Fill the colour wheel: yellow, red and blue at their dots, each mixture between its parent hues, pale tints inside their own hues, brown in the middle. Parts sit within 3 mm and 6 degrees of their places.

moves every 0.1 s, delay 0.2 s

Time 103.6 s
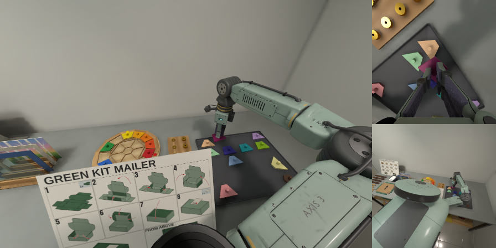C540 R540611370501600500543499590010e579548288

R444500483499493501500e489494515
R446500483500493501500e487495517
R446500484500493501500e485495519
R446501484500493501500e483498522
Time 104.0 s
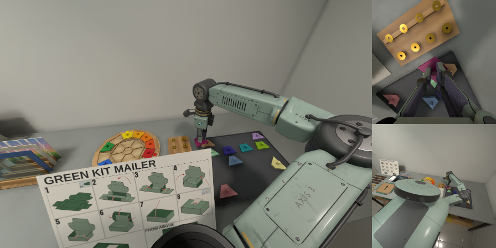C540 R516611363501600500534500594010e575545293

R446502483500493500500e483510528
R446502483500493500500e481512530
R445502483500493501500e475505530
R445502483499493501500e470498528
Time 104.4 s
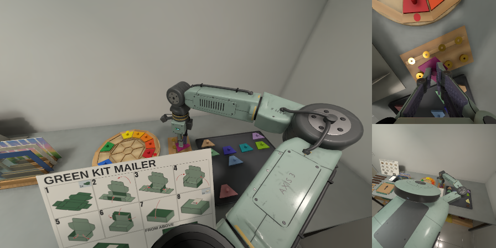C540 R493611356501600500524499597010e569545303

R446503483500492500500e467496527
R446504483500491500500e461484523
R447505484500491501500e456472516
R449505484500492501500e455472512
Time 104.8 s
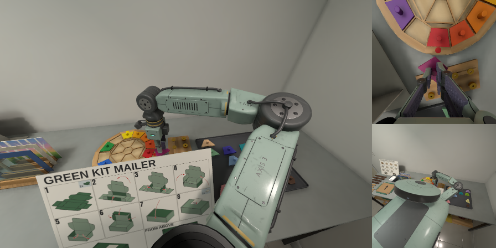C540 R470612348501600500513500599010e556545315

R459509487500492501500e463485511
R473511491500493501500e476498510
R487508496
hold
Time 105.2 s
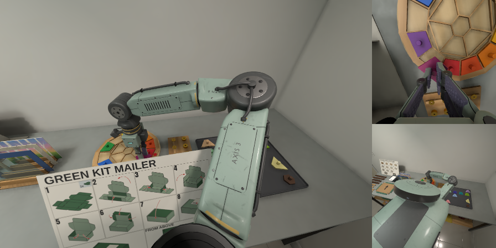C540 R451616342501600500501500600010e538536322

hold
hold
R500510500500499500500e497501501
R499519500e495501503
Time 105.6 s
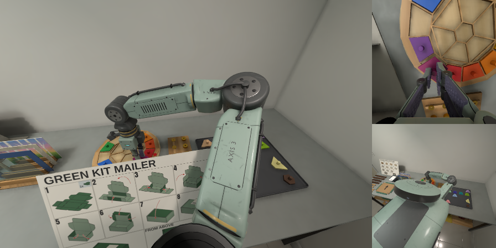C540 R449617342500600500499500600010e536536323

R499519500e494500502
R500513500e496498501
hold
R501502500
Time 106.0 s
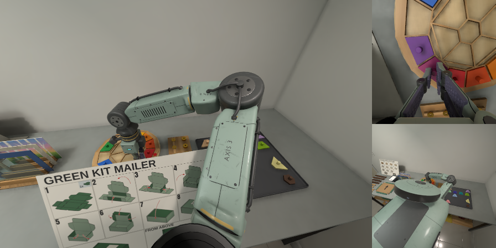C540 R449623342500600500498500600011e534536324

hold
hold
R500501500500500500510
hold
hold
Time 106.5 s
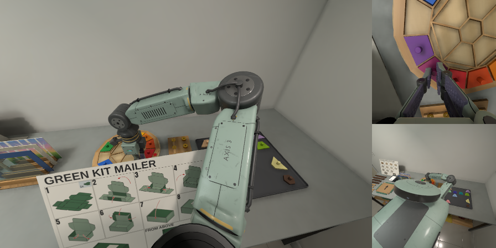C540 R449624342500600500498500600010e534536324

hold
R501492500500501500513
R503479501500502500500
R514473503500503500500e519501492
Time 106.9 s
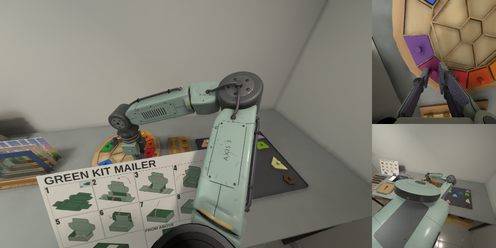C540 R449625342500600500498500600021e534536324

R532476506500504500500e537519492
R547485509e549532490
R553492510e549525482
R555497510499497499500
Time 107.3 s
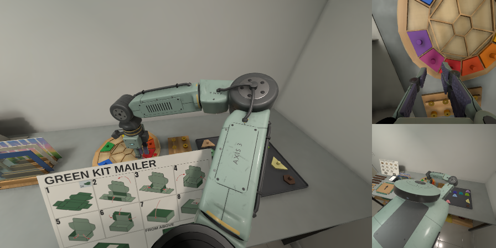C540 R453616343500600500501500600034e542538321

R556498510499493499500
R555499510500490499500
R556500510500489499500e536510468
R556500510500488500500e531510468
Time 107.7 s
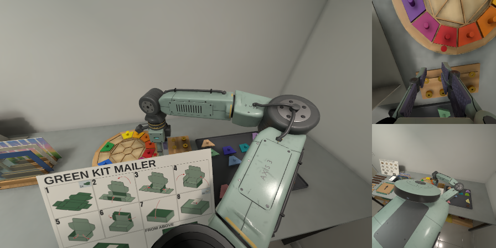C540 R478613347500600500499500600034e561546312

R555500511500488500500e528509468
R556501511500488499500
R555501510500489499500
R554502510500489499500
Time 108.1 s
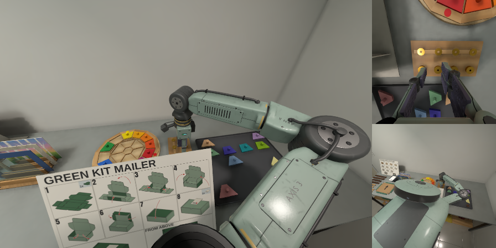C540 R501613351499600500482500598034e575551298

R556502510500489499500
R555503510500488499500e513506476
R555504510500488499500e510500477
R553505510500489499500e508501481
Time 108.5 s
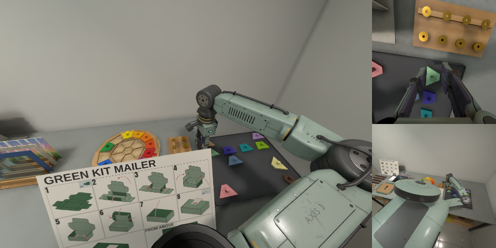C540 R524613356499600500466500594034e583557287

R553506510500489500500e507506485
R546509509500490500500
R532513506500492499500
R518513503500495499500
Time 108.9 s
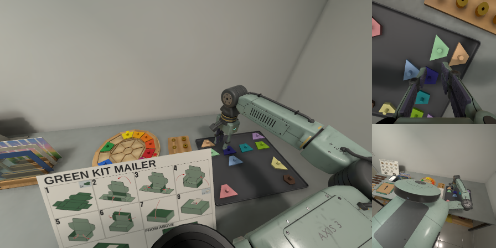C540 R547615360499600500451500587034e587558279

R507507502
hold
hold
hold
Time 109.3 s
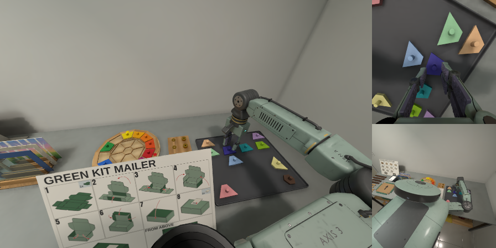C540 R557620361499600500444500583034e588562277

hold
R499507500
R499514500
R499515500
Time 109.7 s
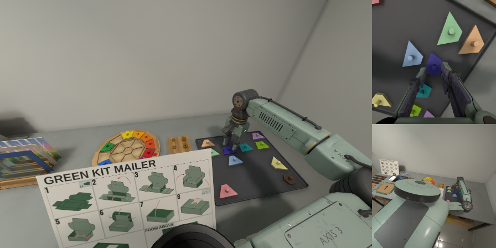C540 R557620362500600500444500583034e588562277

R500512500500500500466
R500508500
R500505500
R500502500
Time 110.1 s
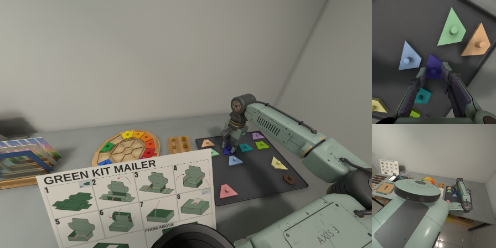C540 R556624362500600500444500583034e589565277

hold
hold
hold
hold
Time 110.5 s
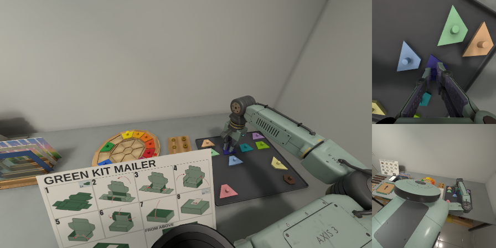C540 R556626362500600500444500583011e589566277

hold
R500500500500500500510
R500500500500500500507
hold
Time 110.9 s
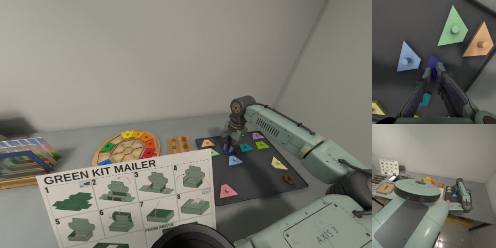C540 R556626362500600500444500583011e589566277

hold
R500500500500502500500
R500500500500506500500e500495498
R500500500500507500500
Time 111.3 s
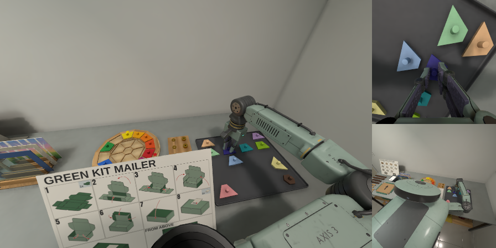C540 R556626362500600500444500583018e589566277

hold
hold
hold
R500500500500500500482
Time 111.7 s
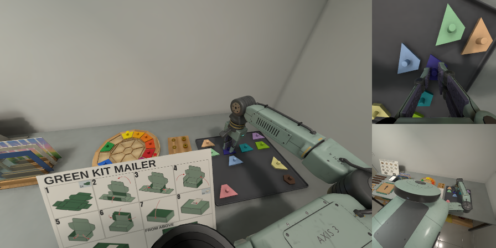C540 R556626362500600500450500587018e589564277

hold
hold
hold
hold
hold
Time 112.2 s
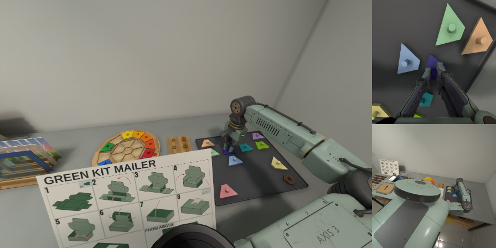C540 R556626362500600500450500587011e589564277

hold
hold
R500486500500501500500
R497473500500502500500
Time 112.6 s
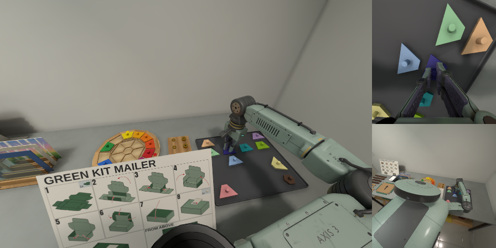C540 R556626362500600500450500587010e589564277

R486466497500504500500
R472469494500506500500e494480504
R458479491500508500500e493481507
R451490489500508500500e493488511
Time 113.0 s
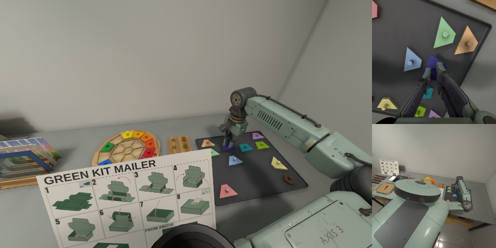C540 R552616361500600500454500589010e588560277

R448497489500508500500e492490514
R447499488500508501500e490490517
R448499488500508501500e489490518
R447498488500508501500
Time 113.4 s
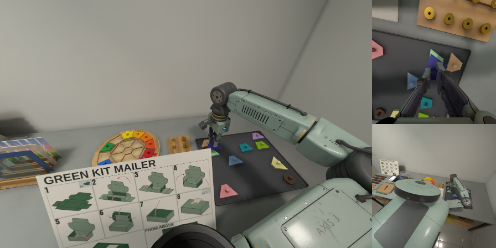C540 R532611356501600500465500594010e584554282

R446499489499508501500
R446499489499508501500
R447500489500508500500e478487527
R448500488500508500500e476489528
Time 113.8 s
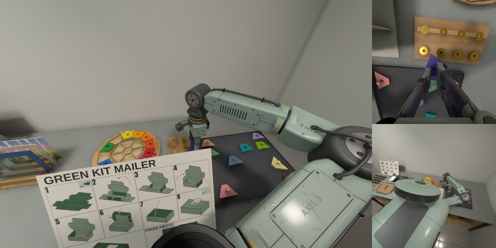C540 R509611351500600500476500597010e579550291

R448500488500508501500e477505533
R447500489500508501500e475507534
R448501489500508501500
R447501488500508500500
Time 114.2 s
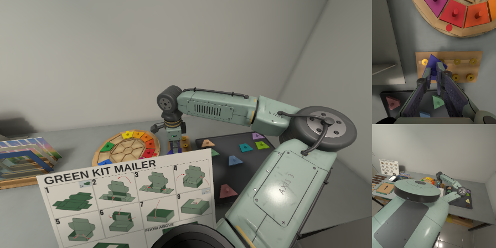C540 R487611346500600500488500599010e569547304

R447502489500507500500
R446502489500505501500e457487525
R447502488500501501500e453472515
R447502488500497501500e448463508
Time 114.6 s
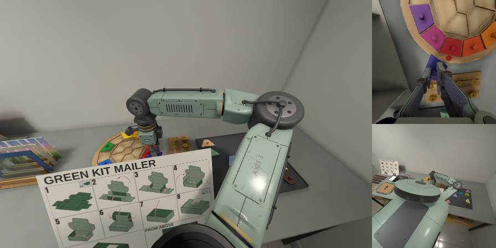C540 R468611342501600500498500600010e554545317

R448502489501495501500e448468506
R447503489500493501500e448478507
R450504489500492501500e452493510
R453505490500491501500e458508514
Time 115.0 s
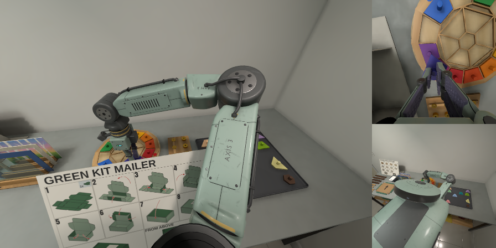C540 R442613337501600500494500600010e532533323

R462509491500492501500e467514514
R473512494500494500500e476515512
R487508497e489510507
R496503500501499501500
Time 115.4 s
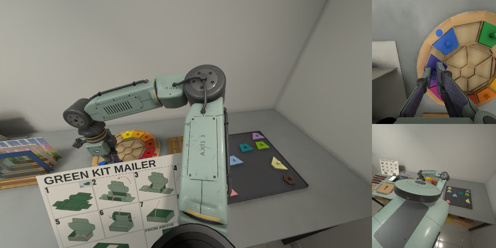C540 R424616333501600499483501599010e513534328

R500500500
hold
R500501500
R500510501
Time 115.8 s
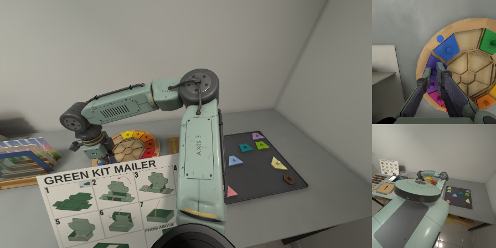C540 R422617332500600500481500598010e510536330

R500519501500499500500e496505502
R500519500e496502501
R500513500e497499500
R501506500500500500500e498499500
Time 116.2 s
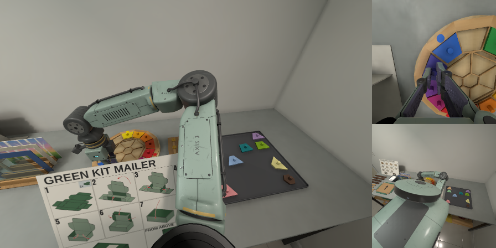C540 R422621333500600500481500598010e510538330

hold
hold
R501502500500500500510
hold
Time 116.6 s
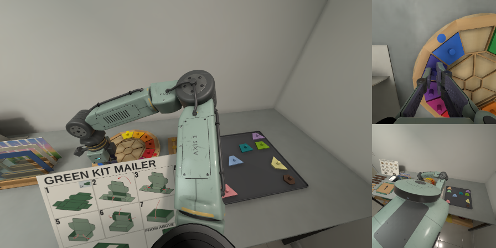C540 R422624333500600500480500598011e509537330

hold
hold
R501492500500501500513
R503479501500503500500e504484491
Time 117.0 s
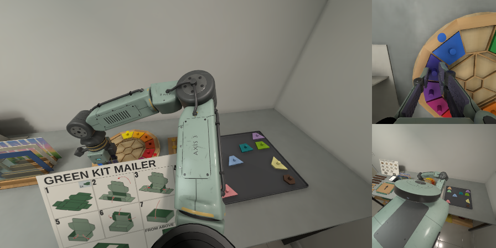C540 R422625332500600500480500598021e509538330

R515472504500506500500e515478486
R533477507500507500500
R548486510499508500500
R555493512499508500500e554505490
